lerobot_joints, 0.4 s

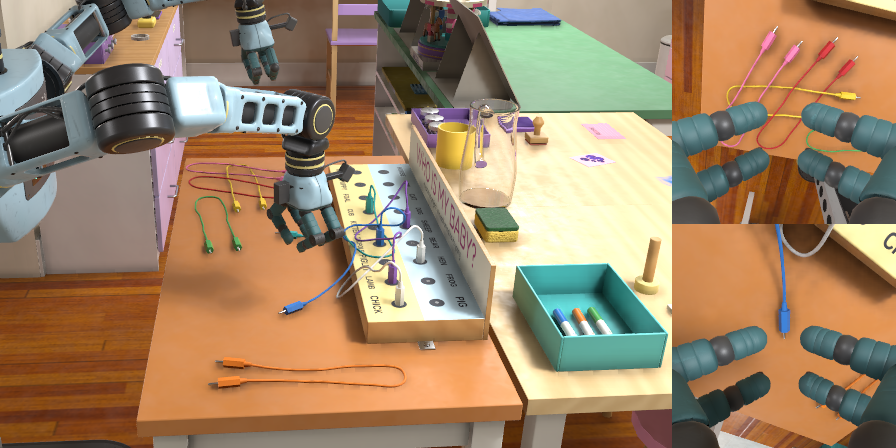R joints 118 21 -124 80 -60 74 -75, 536 -112 107, 0 0 -100, 53 -85 0, 19, tips 19 -18 109, 19 18 109, -19 18 109, -19 -17 109. L joints 141 70 -125 92 -79 94 -61, 482 429 224, 16 4 -99, 20 -98 0, 19, tips 19 18 109, 19 -18 109, -19 -18 109, -19 18 109. Torso joints 562. Base. Camera 462 -1283 696, 9 90 -42, 100 -9 2
{"right_j1.pos": 117.5, "right_j2.pos": 21.1, "right_j3.pos": -123.8, "right_j4.pos": 79.9, "right_j5.pos": -59.7, "right_j6.pos": 73.8, "right_j7.pos": -75.4, "right_grip.pos": 17, "right_thumb_x.pos": 18.6, "right_thumb_y.pos": -17.6, "right_thumb_z.pos": 109.2, "right_index_x.pos": 18.6, "right_index_y.pos": 17.5, "right_index_z.pos": 109.0, "right_middle_x.pos": -18.6, "right_middle_y.pos": 17.9, "right_middle_z.pos": 108.8, "right_ring_x.pos": -18.6, "right_ring_y.pos": -17.5, "right_ring_z.pos": 109.0, "left_j1.pos": 141.0, "left_j2.pos": 70.3, "left_j3.pos": -125.5, "left_j4.pos": 91.9, "left_j5.pos": -79.1, "left_j6.pos": 94.4, "left_j7.pos": -61.2, "left_grip.pos": 17, "left_thumb_x.pos": 18.6, "left_thumb_y.pos": 17.9, "left_thumb_z.pos": 108.6, "left_index_x.pos": 18.6, "left_index_y.pos": -17.7, "left_index_z.pos": 109.3, "left_middle_x.pos": -18.6, "left_middle_y.pos": -17.9, "left_middle_z.pos": 109.0, "left_ring_x.pos": -18.6, "left_ring_y.pos": 17.7, "left_ring_z.pos": 108.8, "t1.pos": 561.9, "forward.pos": 0.0, "left.pos": 0.0, "turn_left.pos": 0.0}

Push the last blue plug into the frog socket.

{"right_j1.pos": 113.4, "right_j2.pos": 19.2, "right_j3.pos": -124.6, "right_j4.pos": 77.6, "right_j5.pos": -61.4, "right_j6.pos": 70.9, "right_j7.pos": -76.0, "right_grip.pos": 17, "right_thumb_x.pos": 18.6, "right_thumb_y.pos": -17.3, "right_thumb_z.pos": 109.1, "right_index_x.pos": 18.6, "right_index_y.pos": 18.0, "right_index_z.pos": 109.1, "right_middle_x.pos": -18.6, "right_middle_y.pos": 18.1, "right_middle_z.pos": 109.0, "right_ring_x.pos": -18.6, "right_ring_y.pos": -18.1, "right_ring_z.pos": 109.0, "left_j1.pos": 140.9, "left_j2.pos": 70.2, "left_j3.pos": -125.5, "left_j4.pos": 91.7, "left_j5.pos": -79.0, "left_j6.pos": 94.3, "left_j7.pos": -61.4, "left_grip.pos": 17, "left_thumb_x.pos": 18.6, "left_thumb_y.pos": 17.8, "left_thumb_z.pos": 108.5, "left_index_x.pos": 18.6, "left_index_y.pos": -17.9, "left_index_z.pos": 109.4, "left_middle_x.pos": -18.6, "left_middle_y.pos": -17.5, "left_middle_z.pos": 109.1, "left_ring_x.pos": -18.6, "left_ring_y.pos": 17.5, "left_ring_z.pos": 108.7, "t1.pos": 561.9, "forward.pos": 0.0, "left.pos": 0.0, "turn_left.pos": 0.0}
